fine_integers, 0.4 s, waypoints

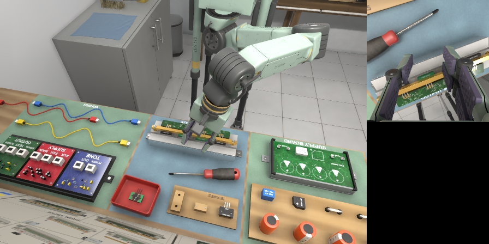R 731 73 100, 7 -23 -97, -18 -96 22, 46. Camera 1102 182 622, -61 -24 -75, -36 93 -1
73084,7272,10003,28981,-2457,1335,4576

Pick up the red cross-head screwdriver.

73768,10945,9715,26587,9871,-178,4576
